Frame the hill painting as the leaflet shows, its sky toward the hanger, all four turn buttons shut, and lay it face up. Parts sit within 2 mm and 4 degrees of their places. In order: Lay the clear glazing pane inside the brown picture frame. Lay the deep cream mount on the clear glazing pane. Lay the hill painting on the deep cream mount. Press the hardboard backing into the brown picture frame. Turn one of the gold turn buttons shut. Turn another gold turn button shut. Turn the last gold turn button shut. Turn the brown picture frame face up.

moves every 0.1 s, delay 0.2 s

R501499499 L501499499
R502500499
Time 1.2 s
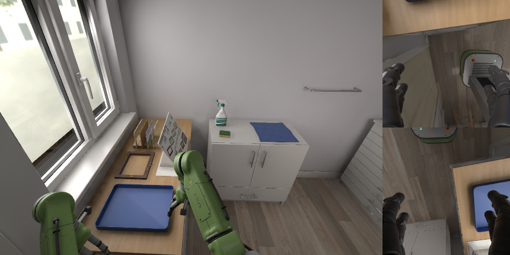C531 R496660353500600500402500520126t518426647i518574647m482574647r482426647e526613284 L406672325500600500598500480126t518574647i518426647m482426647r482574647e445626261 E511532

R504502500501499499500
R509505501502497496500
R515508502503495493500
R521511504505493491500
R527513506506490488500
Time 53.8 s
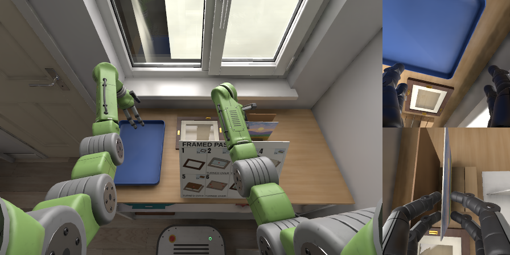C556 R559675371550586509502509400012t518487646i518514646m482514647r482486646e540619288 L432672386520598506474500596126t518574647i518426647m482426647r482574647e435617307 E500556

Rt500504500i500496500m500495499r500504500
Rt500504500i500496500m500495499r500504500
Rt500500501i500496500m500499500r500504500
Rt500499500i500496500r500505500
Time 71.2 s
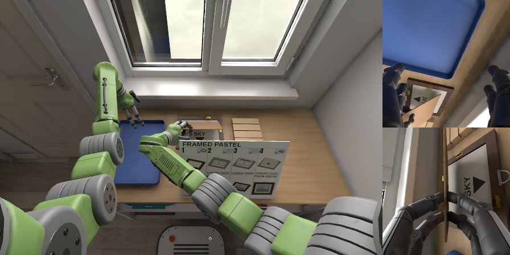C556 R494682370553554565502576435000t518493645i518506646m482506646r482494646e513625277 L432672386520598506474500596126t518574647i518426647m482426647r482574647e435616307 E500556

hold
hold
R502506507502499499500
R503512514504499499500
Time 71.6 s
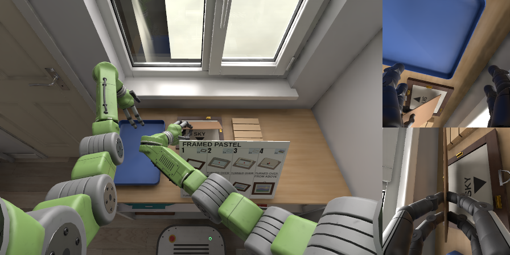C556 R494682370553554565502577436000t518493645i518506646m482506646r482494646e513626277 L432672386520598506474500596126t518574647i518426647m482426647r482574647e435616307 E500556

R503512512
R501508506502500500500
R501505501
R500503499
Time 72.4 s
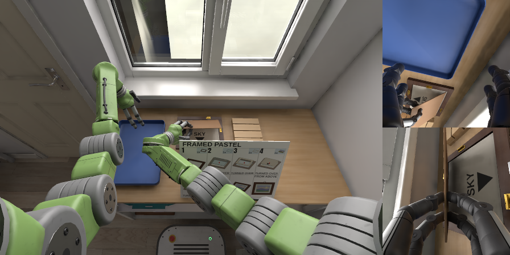C556 R494688375553550568503579439000t518493645i518506646m482506646r482494646e510624281 L432672386520598506474500596126t518574647i518426647m482426647r482574647e435616307 E500556

R504501501500500503500t500506497i500490495m500490496r500510495
R505500501500500503500t500499500i500501500m500501500r500499500
R504499500t500499500m500501500
R502498501t500499500i500501500m500502500r500499500
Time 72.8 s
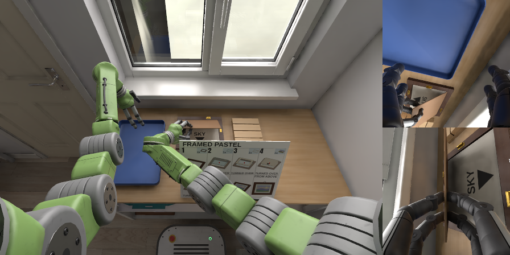C556 R494688376551552568500579439000t518492646i518507646m482507646r482492647e511625281 L432672386520598506474500596126t518574647i518426647m482426647r482574647e435616307 E500556

R501497501t500498500i500501500m500502500r500499500
R501496501t500494500i500506500m500506500r500494500
R501492496499501501500t500494500i500507500m500506500r500494500
R501488491498501501500
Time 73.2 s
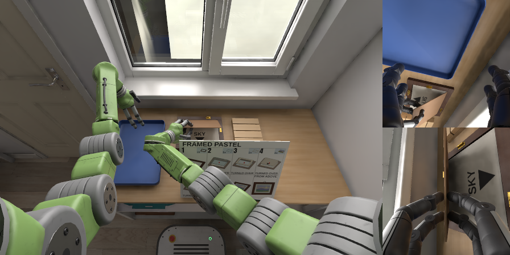C556 R494688376551553568500579439006t518489646i518510646m482511647r482490647e511625282 L432672386520598506474500596126t518574647i518426647m482426647r482574647e435616307 E500556

R501487488r500497500
R502489488499500500500t500500501
R502494489
R501499491
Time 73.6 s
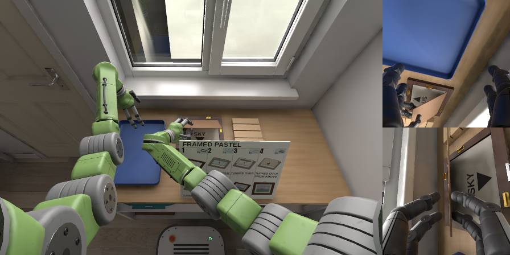C556 R494684373551554567499578437015t518485646i518516646m482516647r482485647e513625279 L432672386520598506474500596126t518574647i518426647m482426647r482574647e435616307 E500556

R500505492499501500500
R500509492498501500500
R501513491497500500500
R501515490496500500500
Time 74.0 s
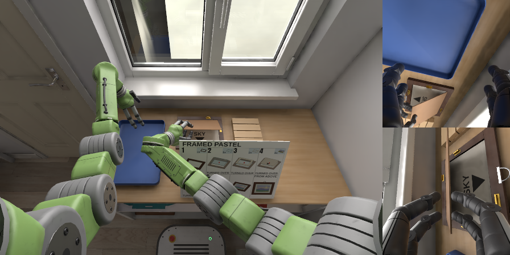C556 R494685369551556565499577436015t518485647i518516647m482516647r482485647e514626276 L432672386520598506474500596126t518574647i518426647m482426647r482574647e435616307 E500556

R501516490495500500500
R501516491495500500500m500499500
R501516492495501500500
R501516493495501500500
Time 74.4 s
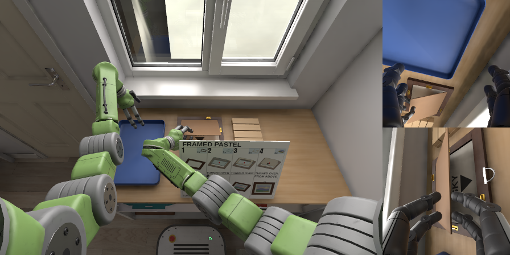C556 R494691366552559562499573432015t518485647i518516647m482516647r482485647e514627276 L432672386520598506474500596126t518574647i518426647m482426647r482574647e435616307 E500556

R500516495495501500500m500499499
R501516495494501499500
R501513497493501499500m500499499
R501509498492500500500
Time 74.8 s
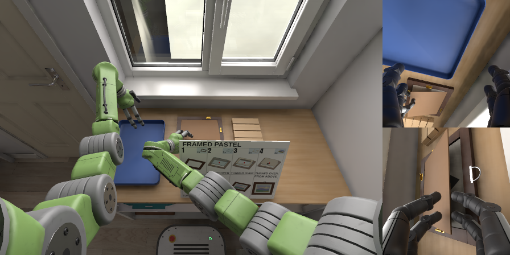C556 R494698364553563557498568427015t518485647i518516647m482516647r482485647e511626278 L432672386520598506474500596126t518574647i518426647m482426647r482574647e435616307 E500556

R500505499492500500500m500499500
R501502498493500500500
R501499497496500500500
R501499494
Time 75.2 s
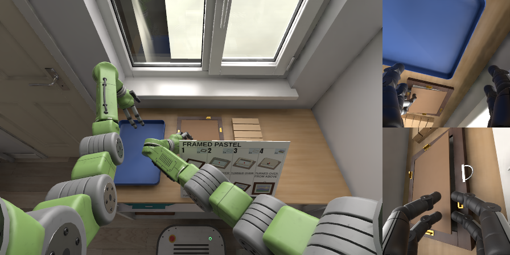C556 R494702363554568550499559420015t518485647i518516647m482516646r482485647e508623283 L432672386520598506474500596126t518574647i518426647m482426647r482574647e435616307 E500556

R501498491
R501496489m500501500
R502491487
R501487487500500501500
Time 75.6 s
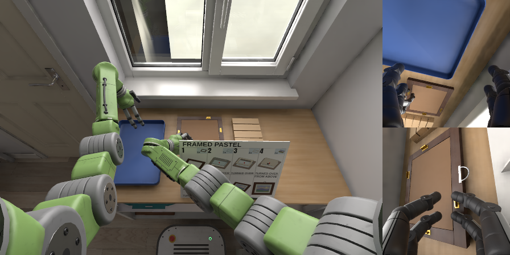C556 R494702360554569548499557418015t518485647i518516647m482515646r482485647e509624281 L432672386520598506474500596126t518574647i518426647m482426647r482574647e435616307 E500556

R501490491
hold
R501499499
hold
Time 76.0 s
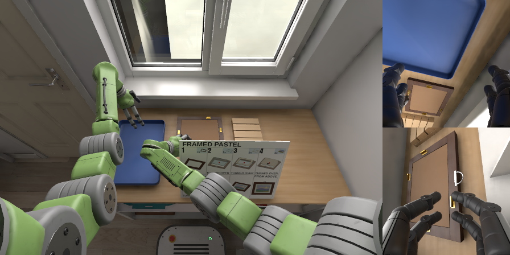C556 R494698357553570548498557418015t518485647i518516647m482516646r482485647e512625277 L432672387520598506474500596126t518574647i518426647m482426647r482574647e435616307 E500556

R501499500
R501495503500502501500
R501491508500505503500
R501484516500509507500
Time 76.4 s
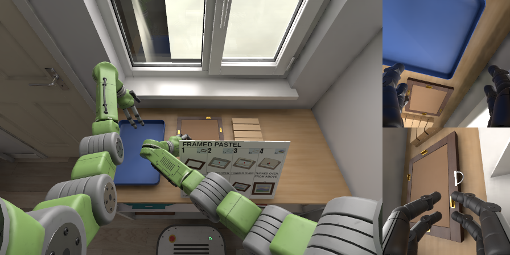C556 R494698357553570548498557418015t518485647i518516647m482516646r482485647e512625277 L432672386520598506474500596126t518574647i518426647m482426647r482574647e435616307 E500556

R502479523501512509500
R502475528501514510500 L504501498500498500500
R503475528500515511500 L508502498499494500500
R506479525500516511500 L515505497498489500500
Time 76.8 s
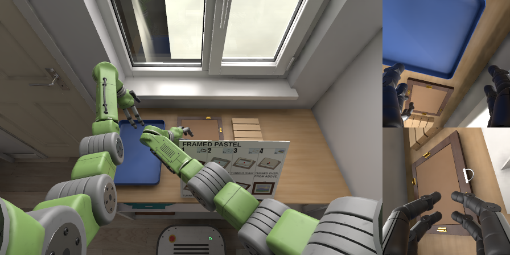C556 R494692365552575541481557420015t518485647i518516647m482516646r482485647e510620283 L432672387520598506473500596126t518574647i518426647m482426647r482574647e435616307 E500556

R512483521501516511500 L520506496498486499500
R520490516501515511500 L523508495498484499500
R527496512500515511500 L523508494498482499500
R530499509500515511500 L525509495498482499500
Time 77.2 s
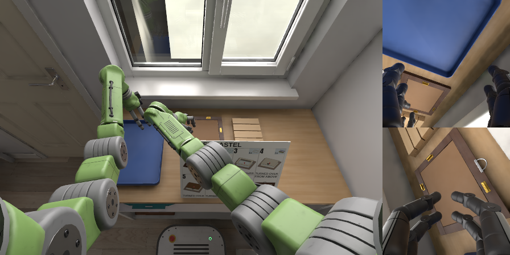C556 R497684374548582530455553428015t518485647i518516646m482516646r482485647e510612294 L438675385520598507458502591126t518574647i518426647m482426647r482574647e438618305 E500556

R530500509501515511500 L524509495498482499500
R531502509501515511500 L524509496498482499500
R531501509501515511500 L523509496498482499500
R531500509500515511500 L524509495498482499500
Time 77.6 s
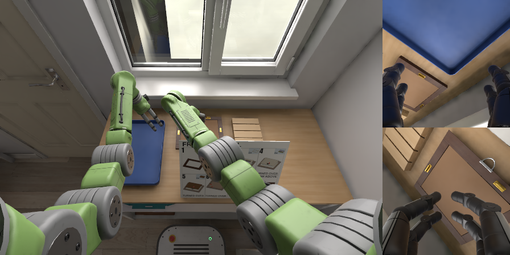C556 R510685379539590520431543442015t518485647i518516646m482516646r482485647e519611299 L449679384519598509433506574126t518574647i518426647m482426647r482574647e443622301 E500556

R531501508500515511500 L524509495498482499500
R531501509501515511500 L524509495498482499500
R531502508501515511500 L524509496499482499500
R531501508501516511500 L524509496499482499500
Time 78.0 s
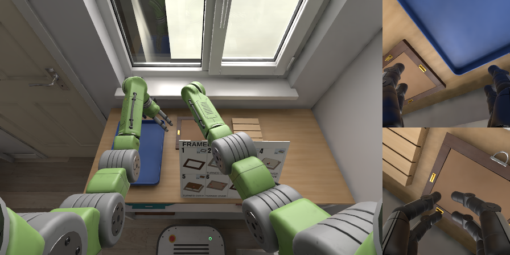C556 R522686383528595513414531459015t518485647i518516646m482516646r482485647e528610302 L458683382517598511416509554126t518574647i518426647m482426647r482574647e447625298 E500556

R530502506500516511500 L523509495498482499500
R527505504500515511500 L523509495498482498500
R524507501501515511500 L523509496498482498500
R522508499501514511500 L522509495498483499500
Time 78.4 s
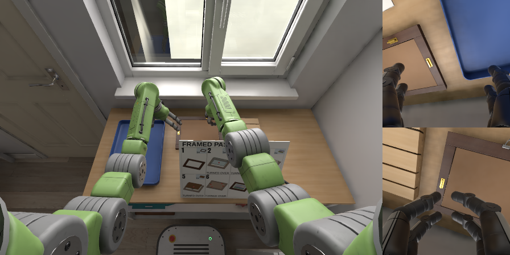C556 R533687386516598510404518478015t518485647i518516646m482516646r482485647e534609305 L466687381516598512406511533126t518574647i518426647m482426647r482574647e451626296 E500556

R520507499501513510500 L521508495498484499500
R515505498500510507500 L516506496499488499500
R509504498500507505500 L510504498499492500500
R504501499 L505502498500496500500
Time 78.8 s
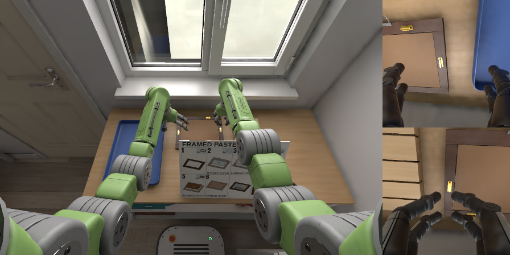C556 R541691386503600509400504497015t518485647i518516646m482516646r482485647e542609305 L475691380514598513401513509126t518574647i518426647m482426647r482574647e454627295 E500556

R501500499501501501500
hold
L499498499
hold
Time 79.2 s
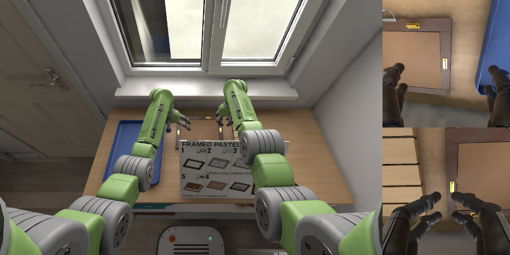C556 R543692386500600509400500502015t518485647i518516646m482516646r482485647e544610305 L477692379514598514401513504126t518574647i518426647m482426647r482574647e456627294 E500556

R500499498
L499499499
hold
L499500499
hold
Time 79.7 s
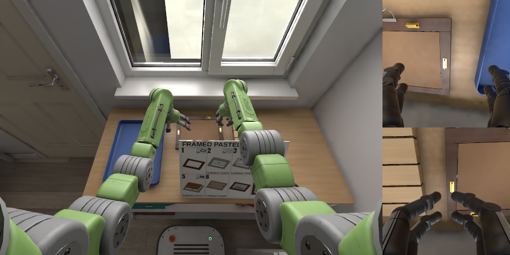C556 R542692386500600509400500502015t518485647i518516646m482516646r482485647e544610305 L477692380514598514401513504126t518574647i518426647m482426647r482574647e455627294 E500556

L499499499
hold
L500499499t500494503i500503502m500503502r500497502
Lt500466510i500516506m500516506r500484506
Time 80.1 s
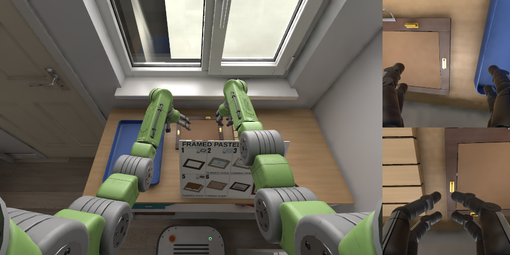C556 R543692386500600509400500502015t518485647i518516646m482516646r482485647e544610305 L477692380514598514401513504126t518574647i518426647m482426647r482574647e456627294 E500556

Lt500434508i500538510m500538510r500462510
Lt500413491i500550508m500550508r500450508
Lt500420474i500546503m500546503r500454503
Li500528500m500528500r500472500
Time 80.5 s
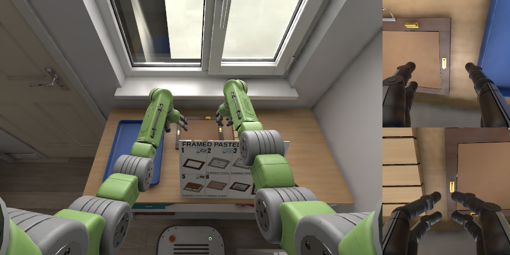C556 R543692386500600509400500502015t518485647i518516646m482516646r482485647e544610305 L477692380514598514401513504034t518508655i518458656m482458656r482542656e456627294 E500556

Li500516499
Lt499489491i500512499m500506499r500494499
Lt496496496i500526491m500514491r500486491
Lt489509500i500526474m500508475r500492475
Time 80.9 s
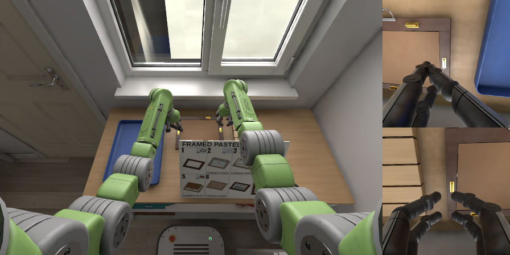C556 R543692386500600509400500502015t518485647i518516646m482516646r482485647e544610305 L477692380514598514401513504000t518476643i518466658m482485656r482515656e456627294 E500556

Lt485522503i500523458m500503460r500497460
Lt487521503i500515460m500495461r500505461
Lt495510500m500496478r500504478
Lt497506499i500496489
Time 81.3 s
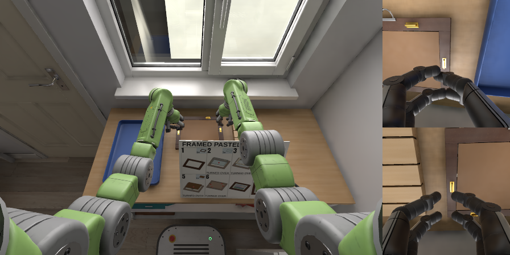C556 R543692386500600509400500502015t518485647i518516646m482516646r482485647e544610305 L477692380514598514401513504000t503496646i518492621m482493620r482507620e455627294 E500556

Lt498503500i500497495m500498496r500502496
Li500499497
Rt500503500i500499501m500499501r500500501 Lt500499500i500500498
Rt500514501i500500504m500498503r500501504
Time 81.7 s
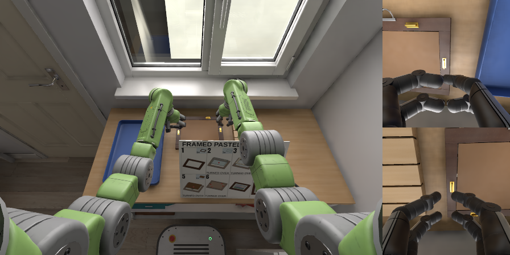C556 R543692386500600509400500502015t518485647i518516646m482516646r482485647e544610305 L477692380514598514401513504000t500501646i518488610m482490610r482510610e455627294 E500556

Rt500534496i500501508m500495507r500499507 Lt500499500
Rt500545488i500494507m500494507r500506507 Lt500500501i500501499
Rt500540483i500492504r500507504
Ri500488500m500495501
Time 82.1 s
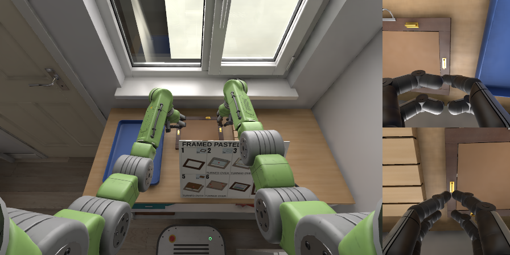C556 R543692386500600509400500502000t518508647i518519653m482515652r482483653e544610305 L477692380514598514401513504000t500500646i518488609m482489608r482511608e455627294 E500556

Rt500521485i500483499m500495500r500504500
Rt499510492i500488499m500496499r500502499
Rt494505494i500474491m500488490r500511491
Rt488492500i500475475m500492476r500505476
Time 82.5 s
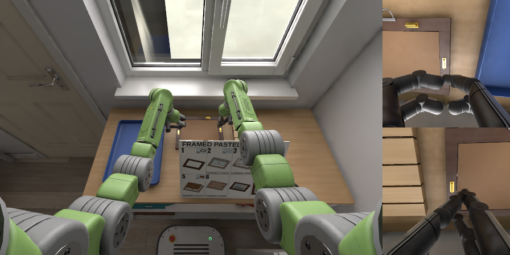C556 R543692386500600509400500502000t518522645i518532658m482508655r482490655e544610305 L477692380514598514401513504000t501500647i518489608m482489608r482511608e455627294 E500556

Rt486481502i500483458m500501461r500498460
Rt488484500i500488457m500506461r500497464
Rt495488500m500506478r500497475
Rt497494500i500504490r500499492
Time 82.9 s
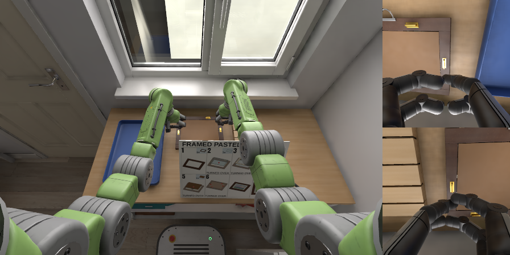C556 R543692386500600509400500502000t505507646i518510628m482504626r482492626e544610305 L477692380514598514401513504000t501500647i518489608m482489608r482511608e455627294 E500556

Ri500502497m500503497r500497496
Rt499500500r500498497
R500504499t499500500m500501497 L500504499
R499513499i500499499 L499513498
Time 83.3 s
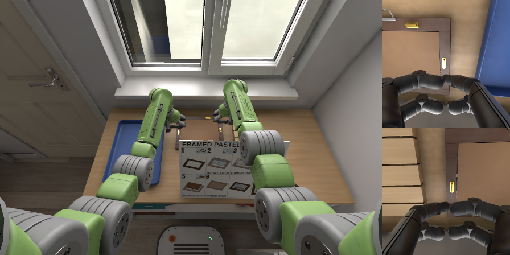C556 R543692386500600509400500502000t501499646i518513610m482510610r482489610e544610305 L477692380514598514401513504000t501500647i518489608m482489608r482511608e455627294 E500556

R498522499501500500500t500501500 L499522498500499499500
R498529499t500501501 L499528499
R499527498i500499499 L500526499
R500519498 L500520498500500500500
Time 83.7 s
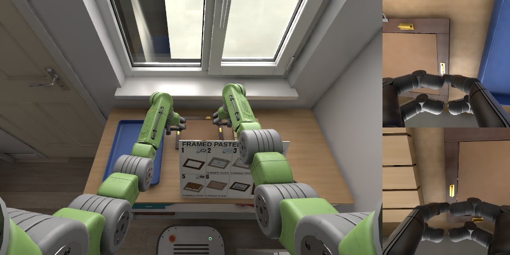C556 R542698386500600509400500502000t500500646i518512609m482511608r482488608e544611307 L477698380514598513401514503000t501500647i518489608m482489608r482511608e455628295 E500556

R497509499 L503510498
R492503500 L508503496
R487499499 L512499496
R486498498 L513498499
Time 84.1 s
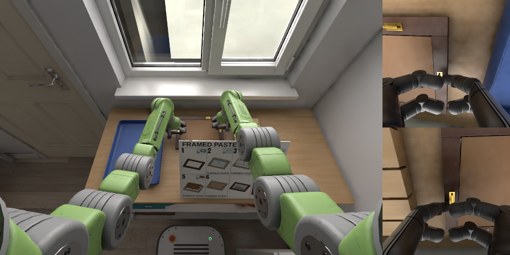C556 R541706386500600509400500502000t500500647i518511608m482511608r482488608e544612309 L477706379514598513401514503000t501500647i518489608m482489608r482511608e456628296 E500556

R487499495 L512499503t500499500
R490499493t501502499 L510499505
R493499491 L507499505t499498499
R496499492t501502499 L505498505
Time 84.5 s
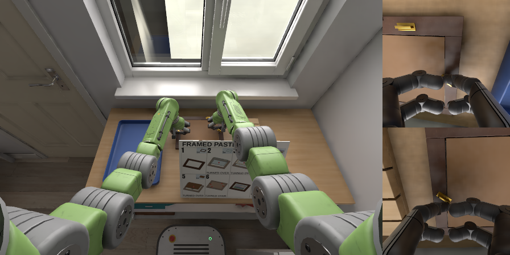C556 R536706386501600510400500502000t500499647i518511608m482511608r482488608e541612310 L483706380514598513401514503000t501501647i518489608m482489608r482511608e458627297 E500556

R498500494 L503499503t499498499
hold
R500494498 L499493499
R500484500 L499483497
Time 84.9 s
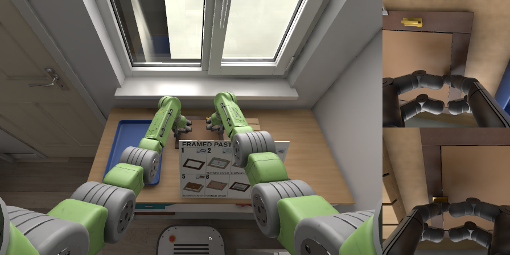C556 R534706384500600510400500502000t500500646i518511608m482511608r482488608e540614306 L484706382514598513401514503000t500499647i518489608m482489608r482511608e459625300 E500556

R499481503502500500500 L501481493499500499500
R496488506504500500500 L504490487497500497500t500501500
R492495512507499501500t500499500 L510497478495500494500
R487497520511499501500 L516500468492501491500
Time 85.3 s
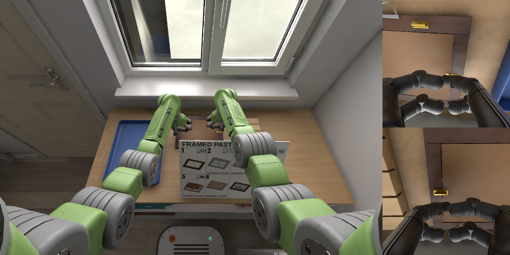C556 R534701386500599512400500502000t501501646i518511608m482511608r482488608e540613305 L485700379516598512401516503000t500499646i518489608m482489608r482511608e459626297 E500556

R484497525514499501500 L521500462490501488500
R482497528515500502500 L522500459489501487500
R481497529516500502500 L519500463490500489500
R482496528516499502500 L514500473493500492500
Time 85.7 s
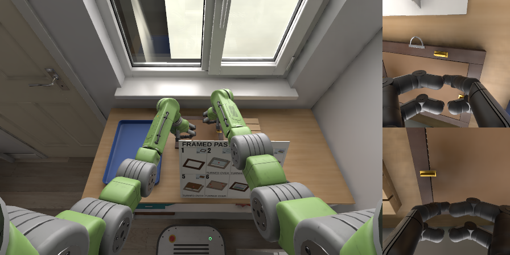C556 R528700396498596529400498501000t501500646i518511608m482511608r482488608e538615305 L493700365530595500405530501000t500500646i518489608m482489608r482511608e457630290 E500556

R485497523514499502500 L509500484495500495500
R489498516510499501500
R494498509507500501500 L501499498
hold
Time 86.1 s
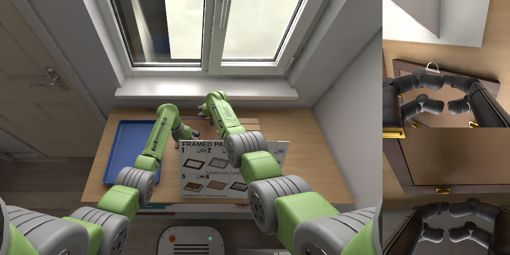C556 R522699407496589545400496499000t501500646i518511608m482511608r482488608e536615307 L497701357537593493407537498000t500500646i518489608m482489608r482511608e457631287 E500556

hold
hold
hold
R500499499
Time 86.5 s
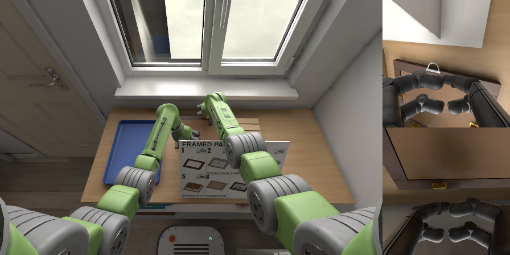C556 R521699408496588548400496499000t501500646i518511608m482511608r482488608e536616306 L497701357537592493407537498000t500500646i518489608m482489608r482511608e457631287 E500556

hold
Re499491506
Re498485508 Le500501502
Re498482510
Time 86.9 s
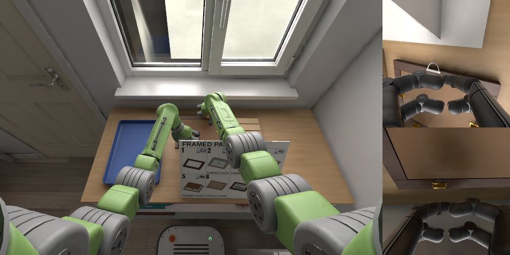C556 R521699409496587548400496499000t501500646i518511608m482511608r482488608e536616307 L497701357537592493407537498000t500500646i518489608m482489608r482511608e457631287 E500556

Re498482510 Le500501502
Re498484510
hold
hold
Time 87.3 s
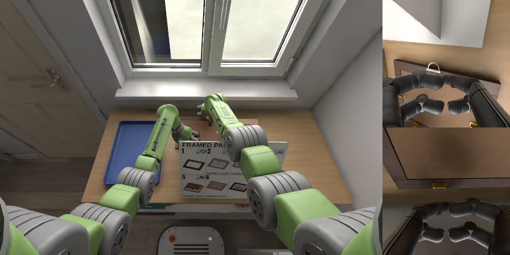C556 R521700409496587549400496499000t501500646i518511608m482511608r482488608e535611309 L497702357537592493407537498000t500500646i518489608m482489608r482511608e457633287 E500556

hold
hold
R501506498502501500500e500508499 L499504500501502500500e500498502
R502514498504502500500e500516496 L499509502501503500500e501497508
R502518497505502500500 L499513502500503500500
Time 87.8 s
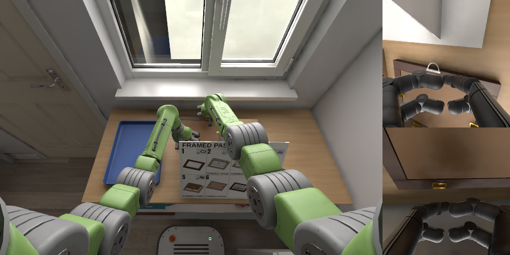C556 R521701409496587548400496499000t501500646i518511608m482511608r482488608e535610310 L497702357537592493407537498000t500500646i518489608m482489608r482511608e457633287 E500556

R501513497505501500500 L499511502
R500507493500500500500 L501507505
R498501489495500500500 L502502509
R499498487493500500500t500500501 L501498512
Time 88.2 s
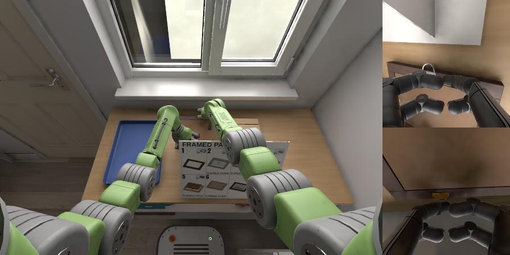C556 R522707408497584553400496501000t501500646i518511608m482511608r482488608e535615308 L497707358537592491407538502000t500500646i518489608m482489608r482511608e457631290 E500556

R501499485492500500500 L498498512
R505500486493500500500t500500501 L495499511501500500500t500501501
R507501489494500500500 L494500508
R507501492496500500500 L494500505
